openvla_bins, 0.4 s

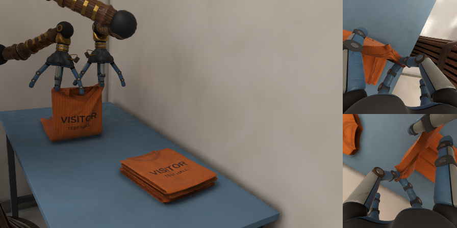R -361 -155 1725, -2 99 14, -35 -13 93, 1, tips 0 -12 174, 129 0 171, 1 8 172, -115 0 177. L -549 -123 1611, -14 99 2, 23 5 -97, 0, tips 0 11 174, 115 0 177, 0 -8 172, -116 0 177. Base. Camera 1489, 7 -95 -30

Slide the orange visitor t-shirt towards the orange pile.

112 106 152 128 128 128 0 128 128 128 128 128 128 128 128 128 128 128 128 112 107 151 127 127 130 0 128 128 128 128 128 128 128 128 128 128 128 128 128 128 128
